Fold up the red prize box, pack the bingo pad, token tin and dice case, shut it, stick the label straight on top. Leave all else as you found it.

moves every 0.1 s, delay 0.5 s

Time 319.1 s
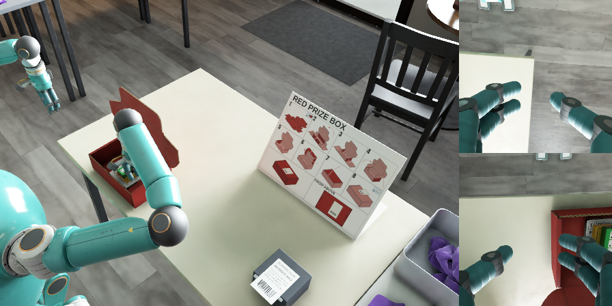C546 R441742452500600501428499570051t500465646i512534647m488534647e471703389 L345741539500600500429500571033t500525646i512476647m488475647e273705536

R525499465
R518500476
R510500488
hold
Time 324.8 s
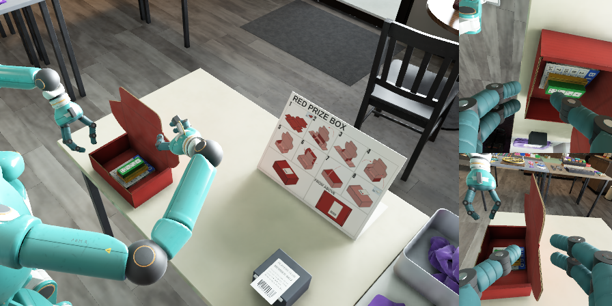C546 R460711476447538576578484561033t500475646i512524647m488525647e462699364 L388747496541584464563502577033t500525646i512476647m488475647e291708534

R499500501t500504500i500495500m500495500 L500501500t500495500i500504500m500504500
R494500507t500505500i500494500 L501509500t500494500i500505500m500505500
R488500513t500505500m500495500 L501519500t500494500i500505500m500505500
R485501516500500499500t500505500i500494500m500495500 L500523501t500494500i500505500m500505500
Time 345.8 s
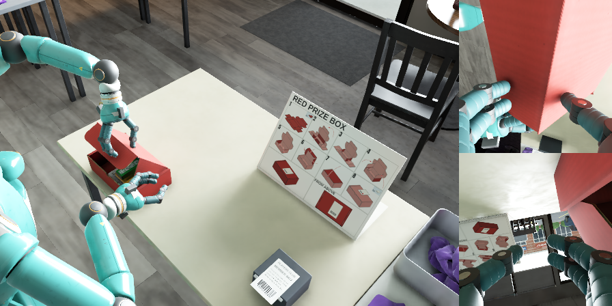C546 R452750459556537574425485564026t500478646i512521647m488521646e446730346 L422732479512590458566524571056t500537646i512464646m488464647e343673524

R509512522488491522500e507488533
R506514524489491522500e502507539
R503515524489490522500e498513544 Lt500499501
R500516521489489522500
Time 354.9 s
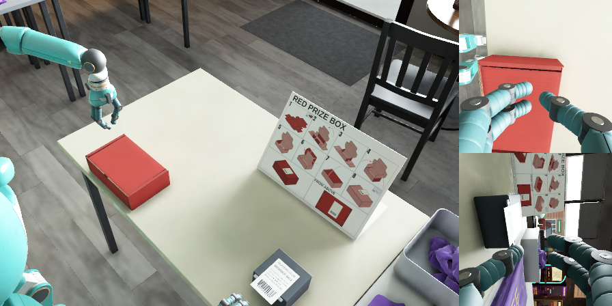C546 R512748363572509569506400506026t500478646i512521647m488521646e398734301 L404738514502600495569502572008t500513646i512488646m488488646e329665522

hold
R506517507500499500500
R514533515
R519535521500498500500
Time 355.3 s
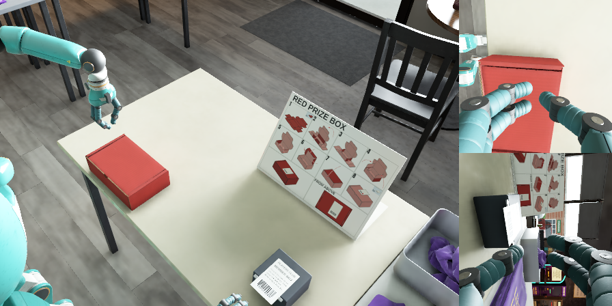C546 R512747362572509569506400506026t500478646i512521647m488521646e398734301 L404737514503600495569502572008t500513646i512488646m488488646e329665522

R521528522500498500500
R519518520
R516508516e518501514
R515503514
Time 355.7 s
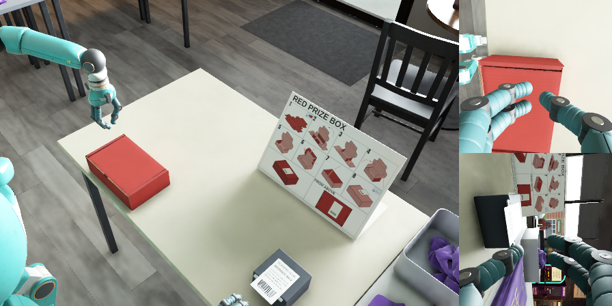C546 R512748362572509569506400506026t500478646i512521647m488521646e399736303 L404737514503600495569502572008t500513646i512488646m488488646e329665522

R514501513
R508502509500500501500
R503500503
hold
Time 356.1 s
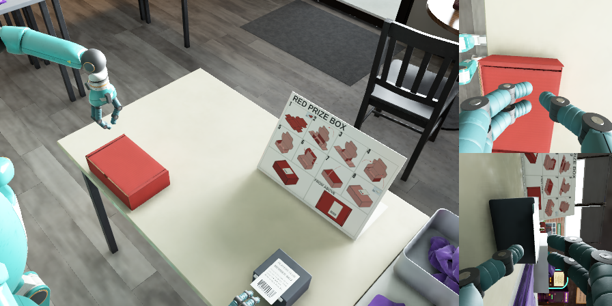C546 R521762372570508571505400506026t500478646i512521647m488521646e407745316 L404737514502600495569502572008t500513646i512488646m488488646e329665522

hold
Rt500505500i500496500m500496500
Rt500506500i500495500
Rt500506500i500495500m500495500
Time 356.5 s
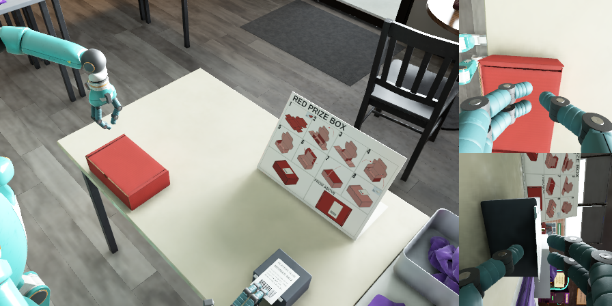C546 R526763377570508571506400506026t500478646i512521647m488521646e413744320 L404738514502600495569502572008t500513646i512488646m488488646e329665522

Rt500506500i500495500m500495500
Rt500506500i500495500m500495500
Rt500506500i500495500m500495500
Rt500506500i500495500m500495500
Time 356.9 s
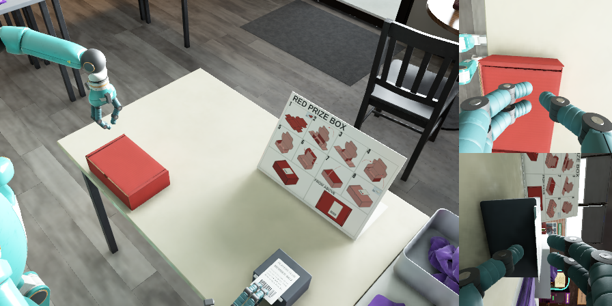C546 R526763377570509571506400506025t500479646i512520647m488520646e413744320 L404737514502600495569502572008t500513646i512488646m488488646e329665522

Rt500506500i500495500m500495500
Rt500505500i500495500m500495500
Ri500495500m500495500
Rt500502499i500499499m500499499
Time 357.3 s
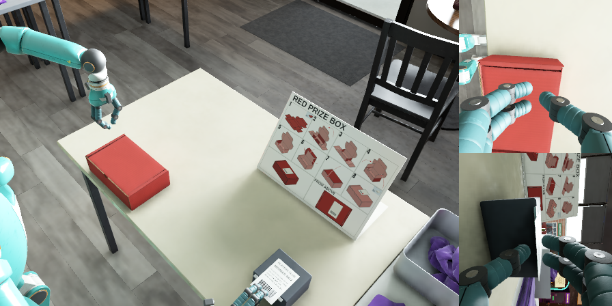C546 R526763377570509571506400506011t500486646i512514647m488515646e413744320 L404737514503600495569502572008t500513646i512488646m488488646e329665522

Rt500505497i500497498m500497498
R500500500t500508496i500495497m500495497
R499495498t500509496i500493497m500494497
R496489496t500508496
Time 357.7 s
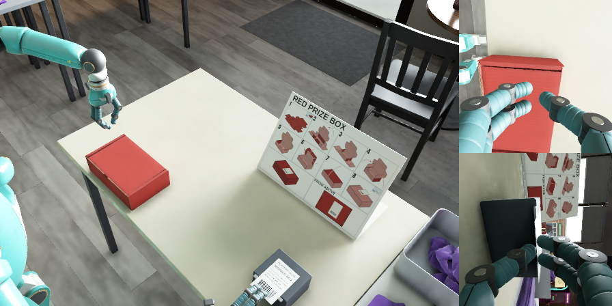C546 R526763377570509571506400506000t500493646i512510647m488510647e413744320 L404737514503600495569502572008t500513646i512488646m488488646e329665522

R493478492
R491467490m500494498
R492459491e496474471
R493459493e498471472
R495474497e499481483
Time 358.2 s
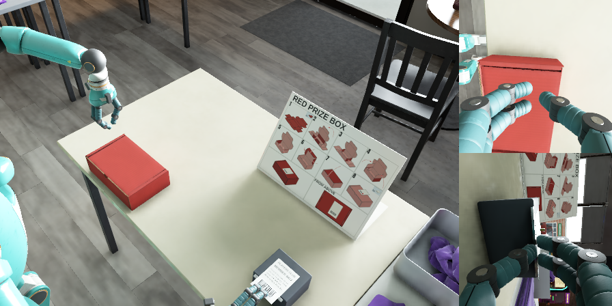C546 R526761377570509571506400506000t500495645i512508646m488508646e413744320 L404737514502600495569502572008t500513646i512488646m488488646e329665522

Re500494495
hold
R501500499
R499500501
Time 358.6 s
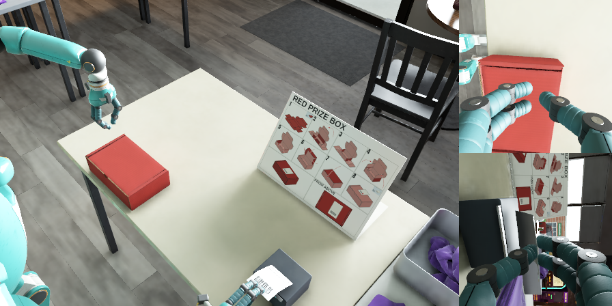C546 R522747373570509571506400506000t500495645i512508646m488508646e411736310 L404737514502600495569502572008t500513646i512488646m488488646e329665522

R493500508
R485499516499500500500
R475498526
R468498534499500501500
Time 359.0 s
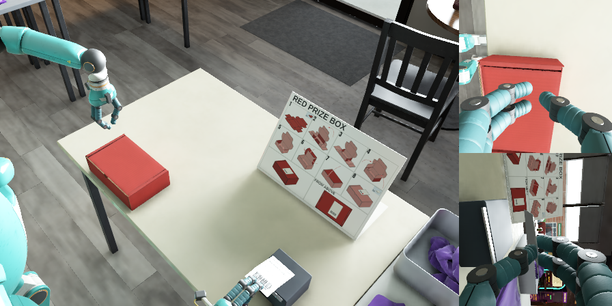C546 R522743373570509571507400506000t500495645i512508646m488508646e411731305 L404737514502600495569502572008t500513646i512488646m488488646e329665522

R465499537498499502500
R465498538
R465498539499499501500e513476495
R465498539499500501500e516479499
